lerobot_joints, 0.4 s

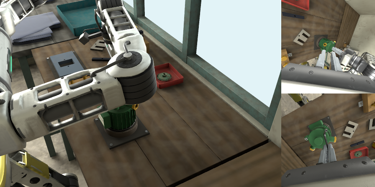R joints 98 4 -86 90 -84 94 -91, 389 60 188, 4 0 -100, 5 100 0, 4. L joints 87 66 -69 97 129 -83 -145, 432 218 270, 0 -71 -71, 1 -71 71, 18. Torso joints 374. Base. Camera 214 -665 679, 25 76 -60, 94 -34 -3
{"right_j1.pos": 98.2, "right_j2.pos": 4.3, "right_j3.pos": -86.0, "right_j4.pos": 90.3, "right_j5.pos": -83.9, "right_j6.pos": 94.5, "right_j7.pos": -90.8, "right_grip.pos": 4, "left_j1.pos": 87.2, "left_j2.pos": 66.5, "left_j3.pos": -69.4, "left_j4.pos": 97.2, "left_j5.pos": 129.0, "left_j6.pos": -82.9, "left_j7.pos": -145.2, "left_grip.pos": 17, "t1.pos": 373.5, "forward.pos": 0.0, "left.pos": 0.0, "turn_left.pos": 0.0}

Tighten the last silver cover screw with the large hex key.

{"right_j1.pos": 98.1, "right_j2.pos": 3.9, "right_j3.pos": -86.2, "right_j4.pos": 90.9, "right_j5.pos": -84.5, "right_j6.pos": 93.9, "right_j7.pos": -89.8, "right_grip.pos": 0, "left_j1.pos": 87.2, "left_j2.pos": 66.5, "left_j3.pos": -69.4, "left_j4.pos": 97.2, "left_j5.pos": 129.0, "left_j6.pos": -82.9, "left_j7.pos": -145.2, "left_grip.pos": 17, "t1.pos": 373.5, "forward.pos": 0.0, "left.pos": 0.3, "turn_left.pos": 0.0}
